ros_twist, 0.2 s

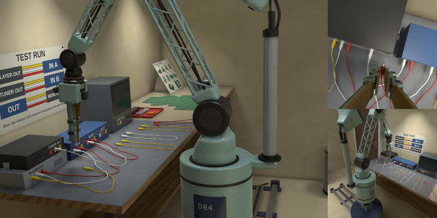R 60 -603 940, -1 -10 -99, -99 -11 2, 11. Base. Camera 1545 311 1434, -92 -31 -23, -31 95 -5

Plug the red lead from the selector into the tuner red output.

twist: {linear: {x: 0.201, y: -0.023, z: -0.023}, angular: {x: 0.01, y: 0.02, z: -0.45}}
gripper: {position: 0.000}
cmd_vel: {linear: {x: 0.000, y: 0.000}, angular: {z: 0.00}}
